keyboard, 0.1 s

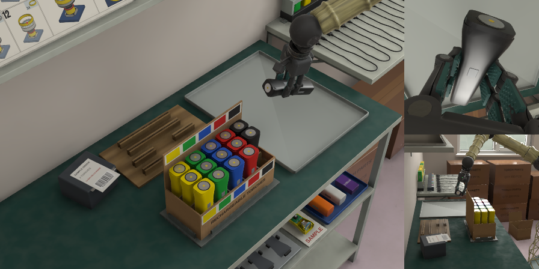R 243 1159 1430, -11 97 21, -38 -24 89, 39. Base. Camera 2108, -1 69 72, 100 1 0

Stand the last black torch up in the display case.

> a2 r11 s26 e4 j5 x6
